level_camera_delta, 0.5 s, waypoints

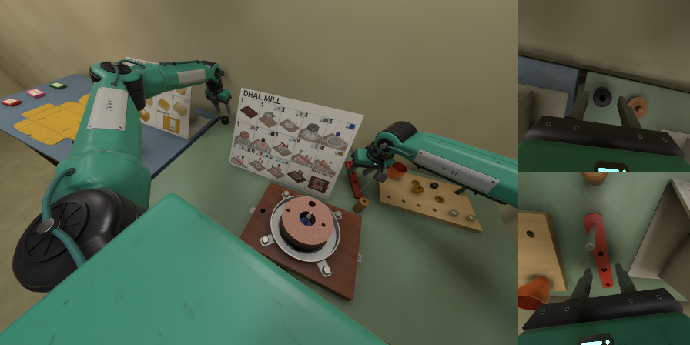R 375 499 423, 3 97 25, -99 0 12, 44. L -181 478 821, 10 97 22, 92 0 -40, 54. Base. Camera 548, 0 77 64, 100 0 0

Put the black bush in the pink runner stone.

R500500500 L499529499500500500503 B500500500
